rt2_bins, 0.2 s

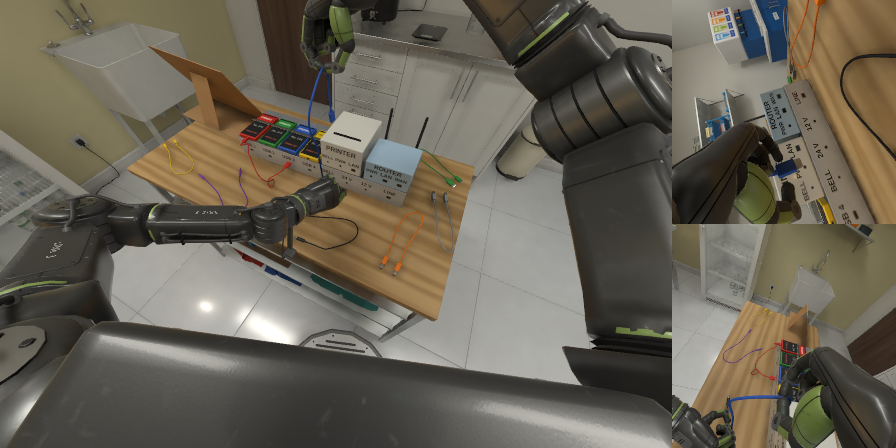R 530 86 414, -16 11 -98, 57 82 0, 0, tips 18 36 106, 21 49 108, 7 45 63, -10 43 56, -22 42 51. L 505 93 143, 89 16 -42, -19 98 -3, 17, tips 17 -25 107, 17 -69 108, 7 -43 74, -10 -40 67, -22 -39 59. Base. Head 7 57. Camera 94 10 603, 54 7 -84, 12 -99 0

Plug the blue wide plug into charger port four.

0 128 128 128 128 128 128 254 128 128 128 128 128 128 128 128 128 128 128 128 128 128 128 128 127 129 128 128 128 212 128 128 128 128 128 128 128 128 128 128 128 128 128 128 128 128 128 128 128 128
